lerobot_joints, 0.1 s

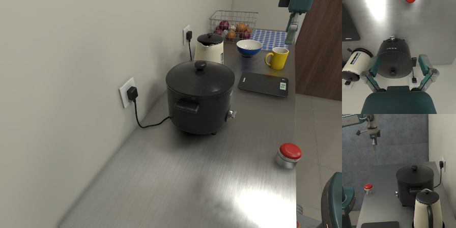R joints 13 0 80 0 100 -13, 393 -88 371, 0 0 -100, 0 100 0, 70. Camera 439 478 572, 35 -67 -66, -91 -41 -6
{"j1.pos": 13.4, "j2.pos": -0.3, "j3.pos": 80.2, "j4.pos": 0.0, "j5.pos": 100.1, "j6.pos": -13.4, "grip.pos": 100}

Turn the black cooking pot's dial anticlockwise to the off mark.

{"j1.pos": 15.4, "j2.pos": -0.3, "j3.pos": 81.9, "j4.pos": 2.6, "j5.pos": 98.4, "j6.pos": -14.4, "grip.pos": 100}
